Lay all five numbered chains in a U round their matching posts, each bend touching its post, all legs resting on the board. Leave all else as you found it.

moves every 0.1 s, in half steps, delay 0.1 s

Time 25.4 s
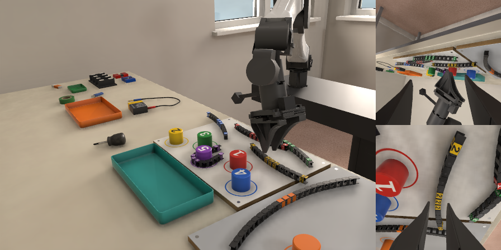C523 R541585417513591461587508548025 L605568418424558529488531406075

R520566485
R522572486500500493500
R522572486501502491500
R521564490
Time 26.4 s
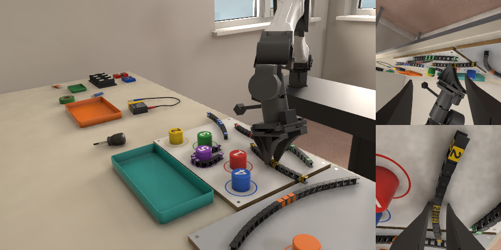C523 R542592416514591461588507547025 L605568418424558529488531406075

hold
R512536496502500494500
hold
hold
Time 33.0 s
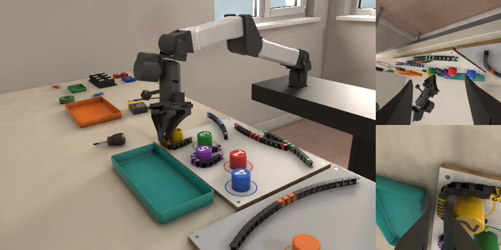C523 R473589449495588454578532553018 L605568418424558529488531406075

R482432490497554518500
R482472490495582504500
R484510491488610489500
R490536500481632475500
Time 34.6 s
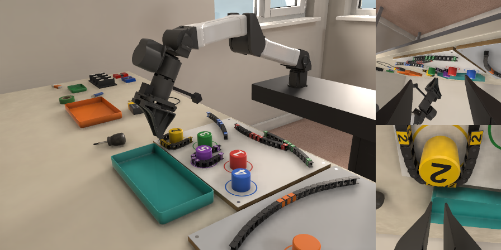C523 R469583447457583465562499422018 L605568418424558529488531406075

R477472494490504518500
R482486495
R477472494489506519500
R472456495
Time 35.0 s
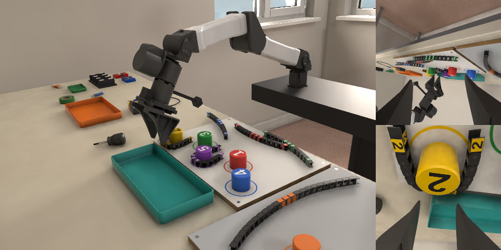C523 R470588448458584466562499422052 L605568418424558529488531406075

R489464512495506511500
R513476531503506500500
R532482542507504493500
R546488546509502487500
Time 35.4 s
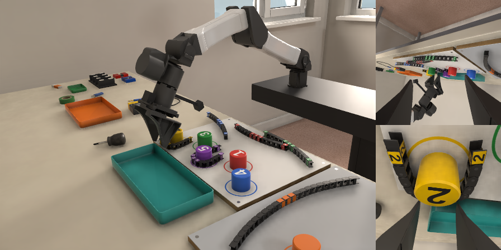C523 R471589449458584466562499422052 L605568418424558529488531406075

R542490544508500489500
R534490536507500490500
R524492529
hold
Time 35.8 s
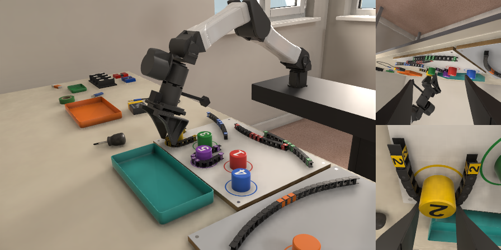C523 R476590453461587468562499421052 L605568418424558529488531406075

hold
hold
hold
R517484507506498499514
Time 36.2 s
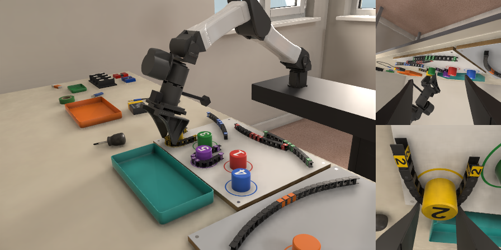C523 R476590453461587468562499422052 L605568418424558529488531406075

R519480501507496500500
R521478505509494501500
R518476513
R519474515509496504500
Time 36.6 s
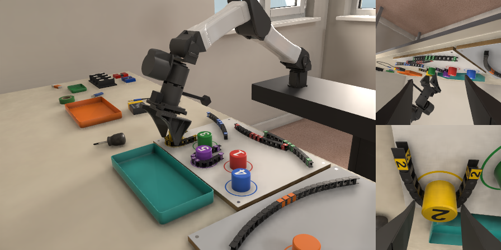C523 R477590453462587469563499422066 L605568418424558529488531406075

R525474520508496503500
R535474527509496497500
R546474532510496492500
R552462534511496491500
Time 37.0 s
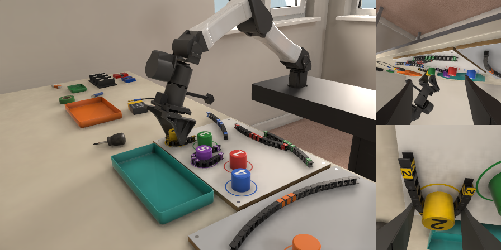C523 R481591456465589472564500423066 L605568418424558529488531406075

R560444537511498491500
R561420538510496492500
R556398535
R548398529504496498500
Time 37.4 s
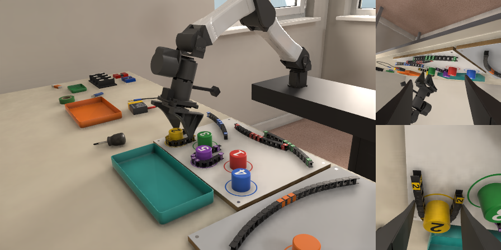C523 R487587460470592475564500423066 L605568418424558529488531406075

R539414525
R532442520
hold
hold
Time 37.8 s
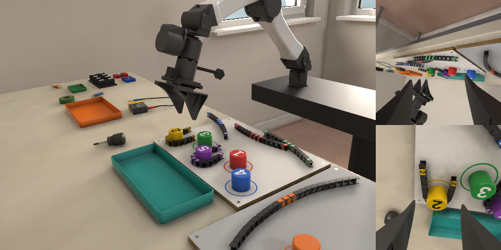C523 R490576462469591474564500423066 L605568418424558529488531406075

hold
R524484500503486500460
R530480489500470503460
R548482480504446505470
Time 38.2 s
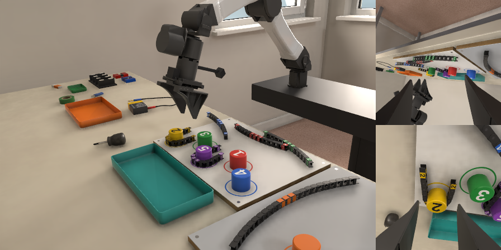C523 R492576463470592475566501425034 L605568418424558529488531406075

R567484471504420508500
R583484458504396512500
R594484446499378516500
R602484442493368520500
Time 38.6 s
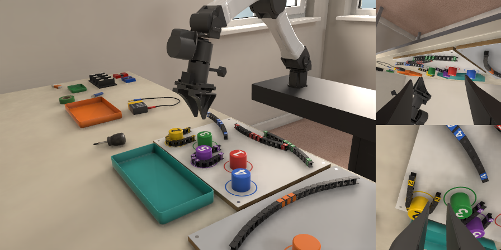C523 R503579461481594472589504454025 L605568418424558529488531406075

R606486442489362519500
R611488443483360520500
R613492443479360520500
R609496445476370517500
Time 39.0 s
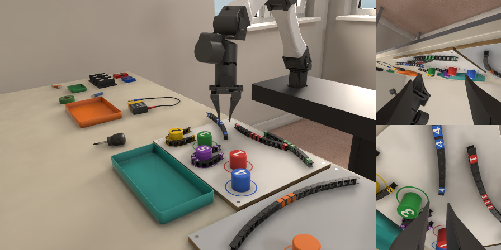C523 R519580456495594465600507505025 L605568418424558529488531406075

R603498450474384513500
R584500464477410508500
R565502477482434502500
R540496484
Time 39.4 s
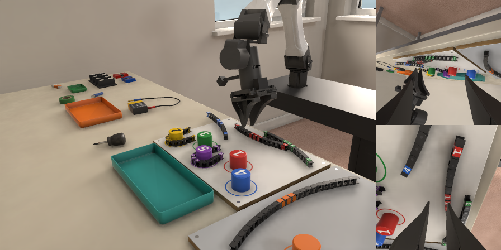C523 R534583453512592463585510552025 L605568418424558529488531406075

hold
R512484486
hold
R506484485489492502500
